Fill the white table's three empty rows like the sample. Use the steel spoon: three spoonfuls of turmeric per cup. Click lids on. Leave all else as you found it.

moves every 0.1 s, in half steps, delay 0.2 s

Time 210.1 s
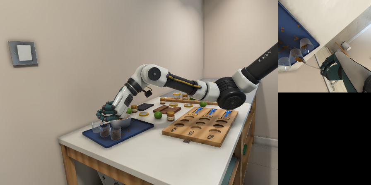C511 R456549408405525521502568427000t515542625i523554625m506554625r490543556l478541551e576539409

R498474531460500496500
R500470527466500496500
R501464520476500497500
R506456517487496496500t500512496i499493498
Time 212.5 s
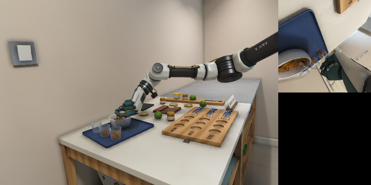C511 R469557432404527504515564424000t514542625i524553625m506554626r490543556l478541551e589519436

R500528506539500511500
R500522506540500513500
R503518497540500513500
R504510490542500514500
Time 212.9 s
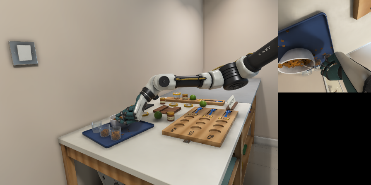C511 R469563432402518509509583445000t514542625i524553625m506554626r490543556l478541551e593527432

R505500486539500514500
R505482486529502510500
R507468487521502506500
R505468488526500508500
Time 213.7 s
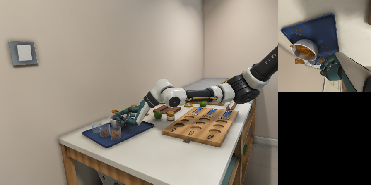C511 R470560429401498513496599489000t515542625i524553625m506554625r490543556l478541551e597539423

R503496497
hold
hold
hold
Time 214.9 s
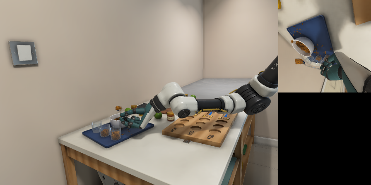C511 R477558417402492519492600503000t515542625i524553625m506554625r490543556l478541551e602550410

R458496439500528500500
R434502463500526500500
R422504487500520500500
R419506502500516500500
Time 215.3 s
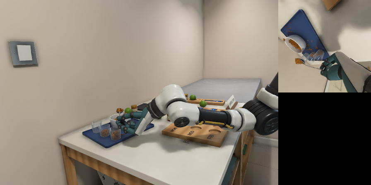C511 R472557406407492535493600504000t515542625i524553625m506554625r490543556l478541551e594557390

R421506514500514500500
R424506517500512500500
R426506524500510500500
R426506527499510501500
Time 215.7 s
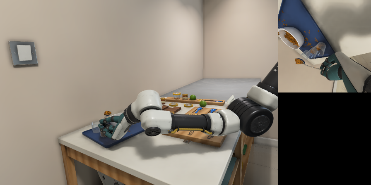C511 R455559407411492546494600504000t515542625i524553625m506554625r490543556l478541551e577551378

R437504526490508502500i498493497m500495497
R451498523482504502500
R475490518472502504500
R495486509463500504500
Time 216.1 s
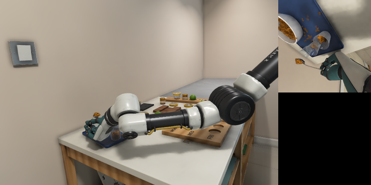C511 R441561412415493552493600501000t515542625i524553625m506554625r490543556l478541551e561540375

R504480504459500506500
R505474507461500504500
R503470508461500504500
R502464510458500504500
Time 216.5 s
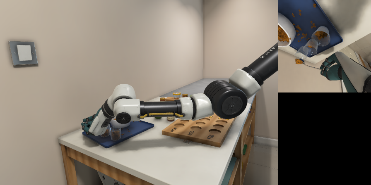C511 R439559414415503553489596476000t515542625i524553625m506554625r490543556l478541551e558536378

R505464510458498504500
R505462513459498506500
R505466515459500506500
R504466520459500506500
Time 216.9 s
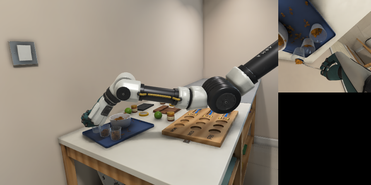C511 R439553416414516549486585449000t515542625i524553625m506554625r490543556l478541551e558534386

R505468524459500506500
R507470525459498506500
R507472528458498504500
R507474531458500504500
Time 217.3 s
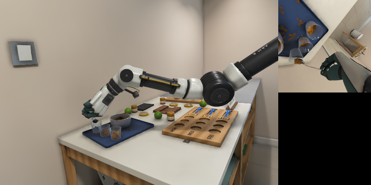C511 R439548421414525544483566427000t515542625i524553625m506554625r490543556l478541551e559531396

R507472531461500504500
R507470525468498505500
R510460512485498502500
R520454499503496500500
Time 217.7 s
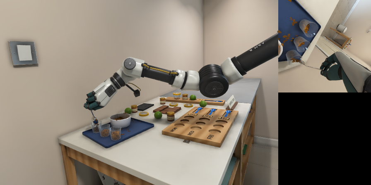C511 R440544427413534535481543412000t515542625i524553625m506554625r490543556l478541551e561526406

R552460499511490500500
R587472512514482499500
R603492519514478499500
R603508519514476499500
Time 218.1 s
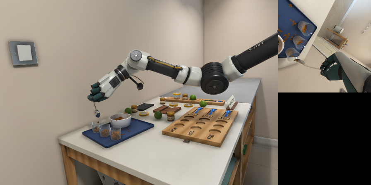C511 R449536428410533530487544411000t515542625i524553625m506554625r490543556l478541551e570525419

R581524510511480500500
R552536502508486500500t501513495i498494498m500496498
R527544498507492501500
R510546495507498501500
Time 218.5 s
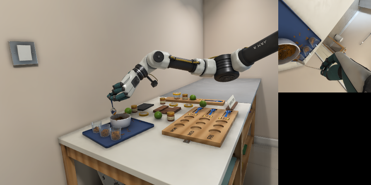C511 R465539431407531521498551414000t515542625i524553625m506554625r490543556l478541551e586518435

R504548496507500501500
R504548496508500500500
R503544497516500501500
R501542499526500502500
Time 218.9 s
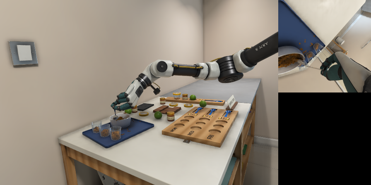C511 R467549430407530520499555417000t515542624i523554626m507555625r490543556l478541551e590519436

R501540501533500503500
R502534504538500503500
R502532510541502503500
R501532514543502504500
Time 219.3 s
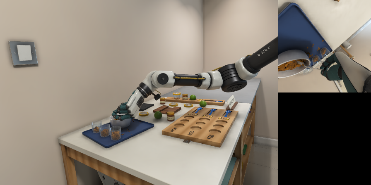C511 R467558431406524525499569428000t514542624i523554625m507555625r490543556l478541551e590528430

R501528514543500504500
R500516511543500504500
R502500504535500503500
R503486494527502503500
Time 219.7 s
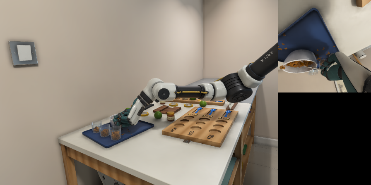C511 R466565434406514531497588452000t514542624i523554625m507555625r490543556l478541551e590537422

R502474489524502503500
R504468484527500503500
R504474484531500504500
R502486486537500504500
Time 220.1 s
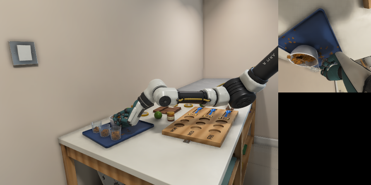C511 R467562433406506533496595470000t515542624i523554626m507554625r490543556l478541551e590541417

R501496490540500504500
R503498491540500504500
R503496494530502503500
R503496494
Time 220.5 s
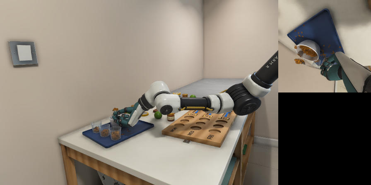C511 R467560431406495533493600496000t515542624i523554626m507554625r490543556l478541551e590546410

hold
hold
hold
hold
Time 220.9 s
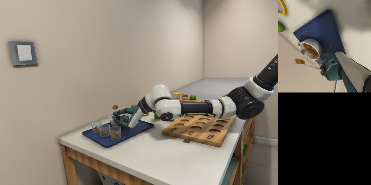C511 R467559430406491533493600505000t515542624i523554626m507554625r490543556l478541551e590549406

R493472505500502500500
R479448511500504500500
R464432510500508500500
R452440505499512499500
